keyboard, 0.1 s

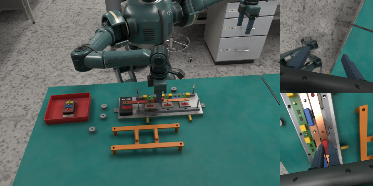R 50 694 738, 0 100 0, 4 0 -100, 12. L 484 573 1095, -3 100 -1, 11 -1 -99, 80. Base. Camera 780, -3 67 74, 100 4 0

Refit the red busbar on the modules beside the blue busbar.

R> f1 x12
